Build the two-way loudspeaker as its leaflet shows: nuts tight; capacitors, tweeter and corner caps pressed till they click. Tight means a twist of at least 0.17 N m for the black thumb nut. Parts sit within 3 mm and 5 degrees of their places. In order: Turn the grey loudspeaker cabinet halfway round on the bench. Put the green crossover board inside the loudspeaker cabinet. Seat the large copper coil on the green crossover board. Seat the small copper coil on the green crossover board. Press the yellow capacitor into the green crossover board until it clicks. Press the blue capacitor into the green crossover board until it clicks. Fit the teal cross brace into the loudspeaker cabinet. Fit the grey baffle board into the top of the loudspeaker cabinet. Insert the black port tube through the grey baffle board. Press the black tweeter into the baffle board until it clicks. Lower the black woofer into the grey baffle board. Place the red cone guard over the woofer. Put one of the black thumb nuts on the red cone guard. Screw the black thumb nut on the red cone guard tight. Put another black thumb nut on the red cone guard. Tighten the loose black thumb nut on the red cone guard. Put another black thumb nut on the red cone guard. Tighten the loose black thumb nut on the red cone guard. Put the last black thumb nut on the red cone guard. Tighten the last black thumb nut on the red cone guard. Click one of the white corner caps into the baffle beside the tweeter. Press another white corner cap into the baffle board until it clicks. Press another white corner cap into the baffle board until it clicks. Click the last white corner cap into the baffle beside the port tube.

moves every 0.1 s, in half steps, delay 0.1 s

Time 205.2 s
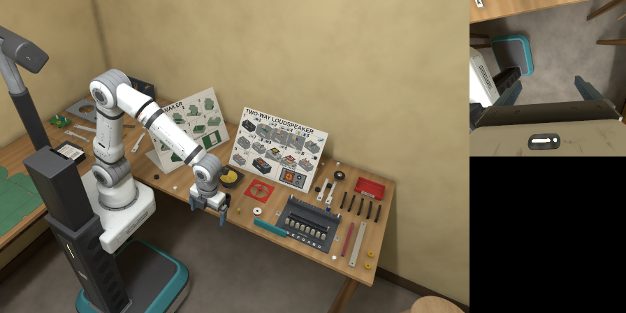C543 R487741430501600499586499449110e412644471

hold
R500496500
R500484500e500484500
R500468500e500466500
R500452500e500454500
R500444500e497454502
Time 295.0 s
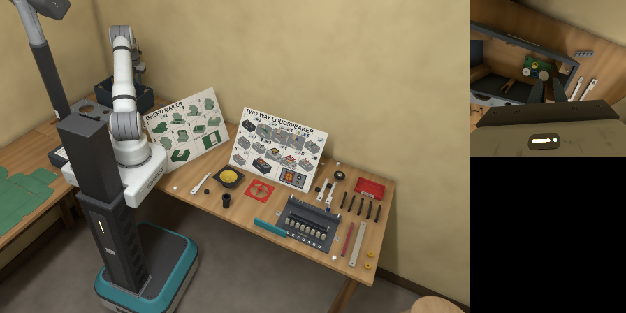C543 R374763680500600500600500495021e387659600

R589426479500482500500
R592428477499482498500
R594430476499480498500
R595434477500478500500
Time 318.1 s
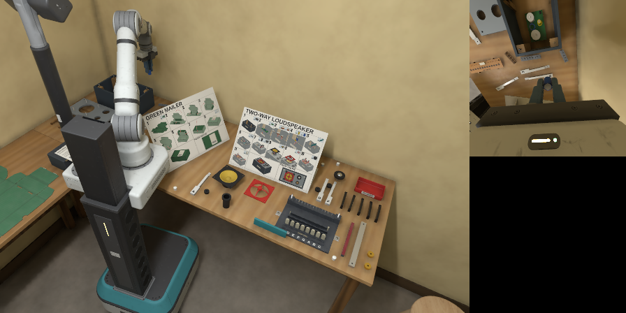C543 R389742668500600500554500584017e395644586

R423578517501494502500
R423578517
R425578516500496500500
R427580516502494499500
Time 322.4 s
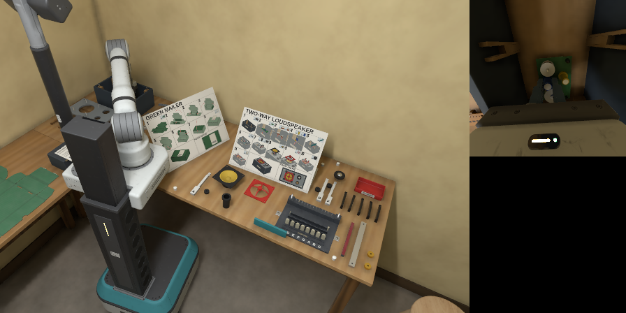C543 R356797675499600501547499588017e377680606

hold
hold
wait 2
R500504500499500498510
R500504500499500498508
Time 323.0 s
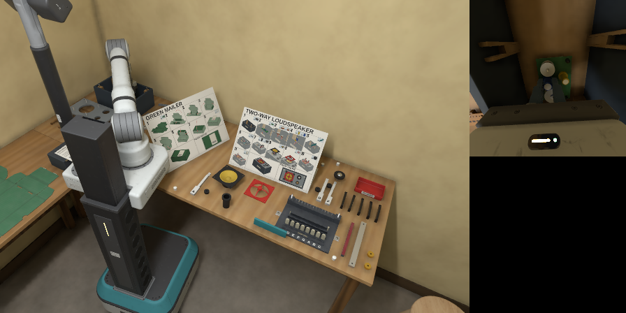C543 R356797675500600501547499588020e376680606

hold
hold
R500492497
R500484500
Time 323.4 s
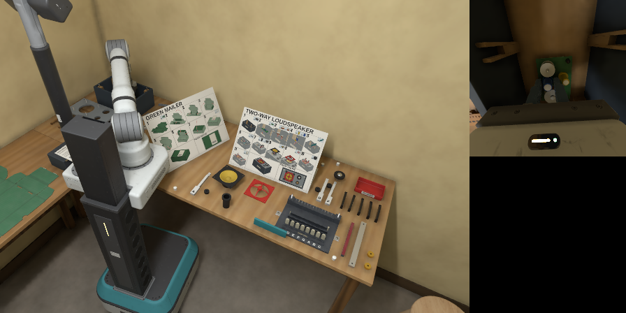C543 R356797675500600500547500588025e376680606

R500470500
R500454500
R504434495500502500500
R511412487500504500500
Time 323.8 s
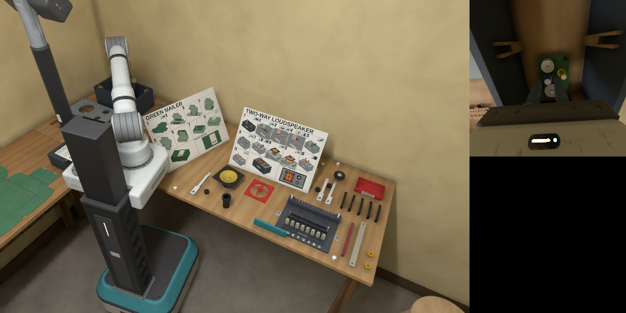C543 R356788675500600501548500588025e377674603

R523400473500510500500
R538400460500516500500
R548410447500522500500
R557420439498526501500
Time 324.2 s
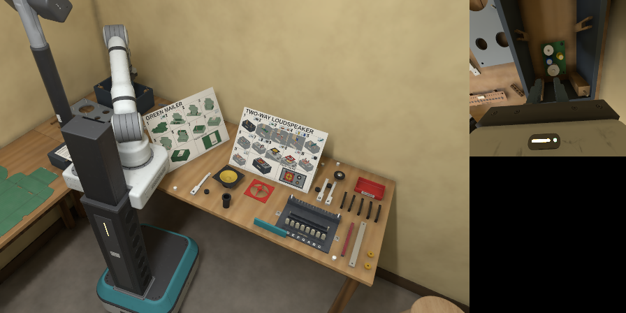C543 R363768668500600501557499582025e382655594

R562428432498528501500
R567436429499528498500
R570442424499530498500
R572448422499532498500
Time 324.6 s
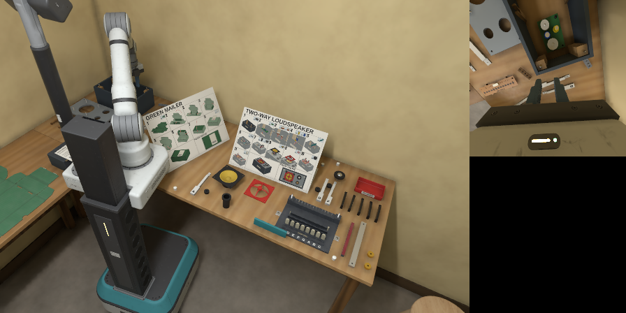C543 R377755653500600501572499569025e390639580

R574452421500534500500
R574456421498534501500
R574460418497534500500
R574462418499532498500
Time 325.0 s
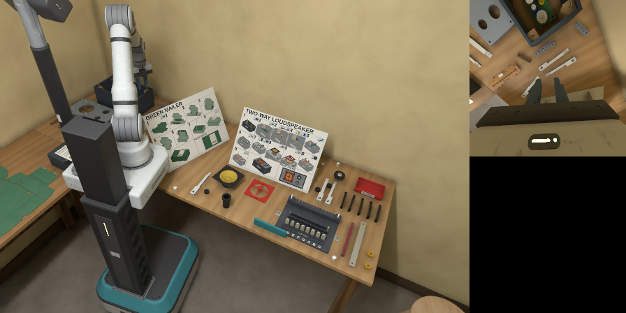C543 R392745637499600501587500550025e398627565

R576464417499532498500
R576464417500534500500
R577468419497536500500
R578470418497536500500
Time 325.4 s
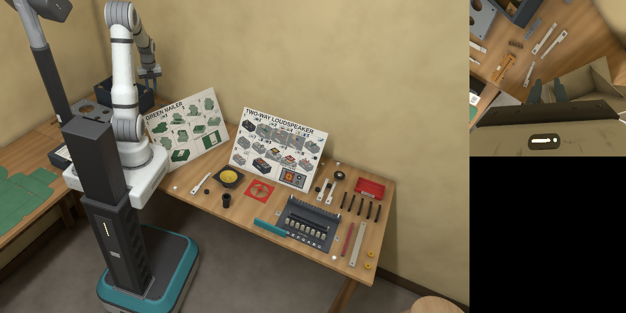C543 R408738620499600501596500528025e404619549

R578474418499536498500
R579476415499536498500
R579482415499536498500
R579488415499536498500
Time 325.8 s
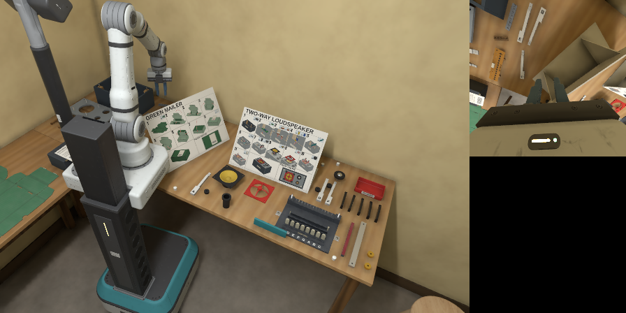C543 R424733602500600501600500502025e407615533

R579494415500538500500
R579500415500540500500
R580508416499540498500
R580520416497538500500
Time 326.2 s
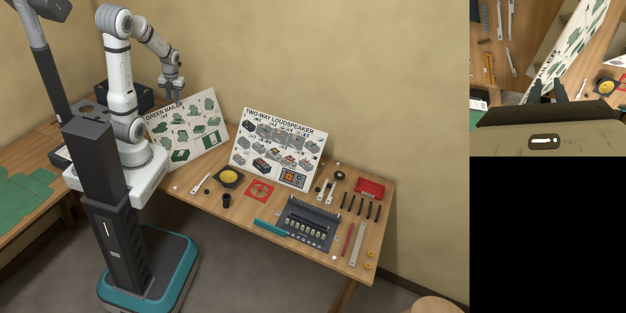C543 R440733585500600501597501475025e407614522

R578528418497538500500
R578534418499538498500
R577534416499538498500
R577534416499538498500
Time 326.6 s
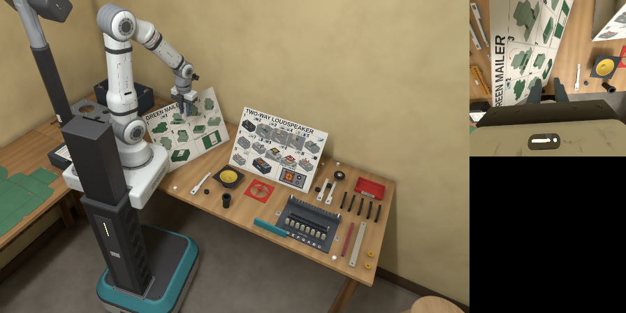C543 R456740568499600501586501450025e410614522

R578536418499538498500
R577538419497536500500
R576536417497536500500
R577536416499536498500
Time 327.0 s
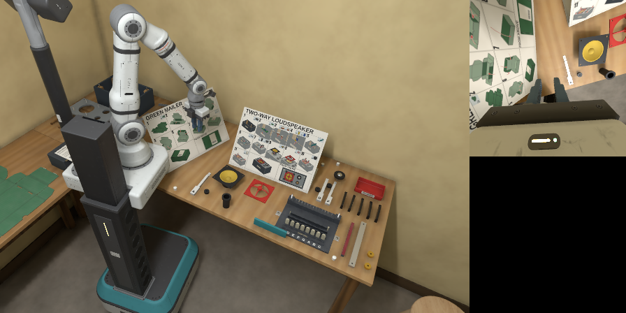C543 R471747551499600501570501429025e420615524

R579536415499536498500
R580536416499534498500
R578538418499534498500
R577538416497536500500
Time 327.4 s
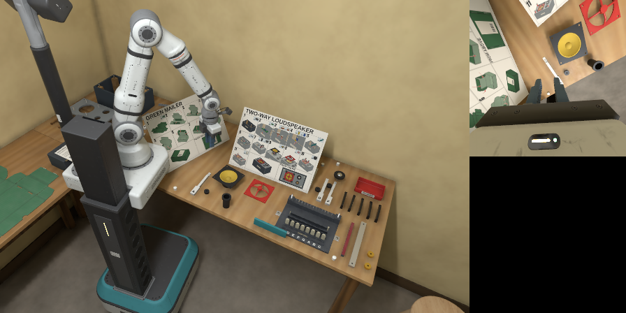C543 R486754534500600501550501414025e435619522

R577538416497536500500
R579538415499534498500
R579538415499534498500
R579538415499534498500
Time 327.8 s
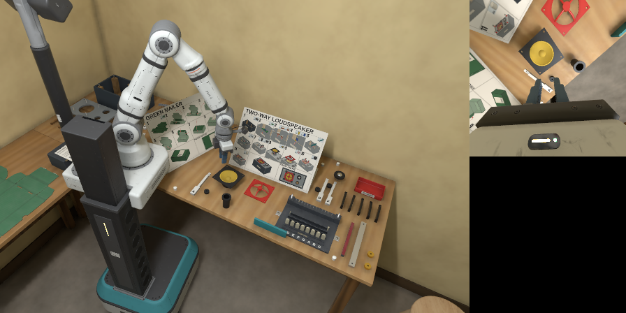C543 R502762516500600501527501404025e451626515

R577538416497534500500
R577538416498534501500
R577538416500536500500
R577538416499536498500
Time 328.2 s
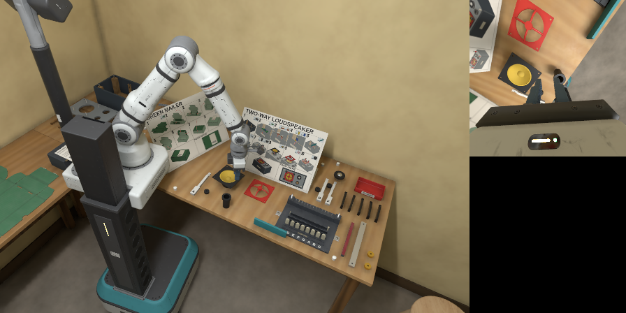C543 R517769499499600501502501400025e464635506

R576538417499534498500
R576538417499534498500
R577538416499534498500
R575538416499534498500
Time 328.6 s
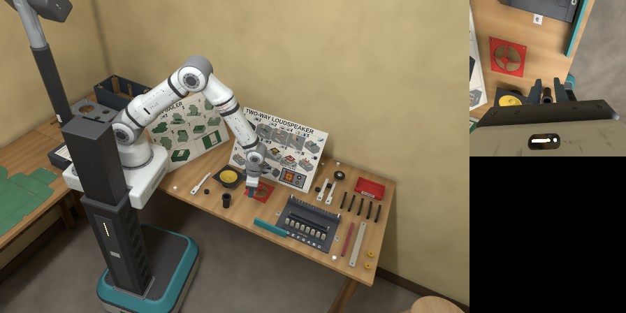C543 R533777482500600501478501403025e475647496

R569536422500532500500
R562532429500528500500
R550524446497522500500
R531516465497516500500
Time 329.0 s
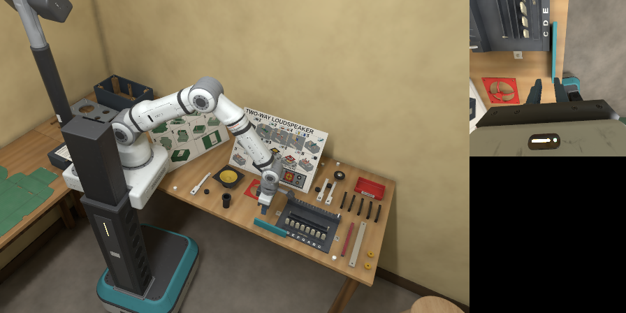C543 R546783468499600501458500409025e483660488

R517508483499508498500
R507502492
hold
R500498500500500500500
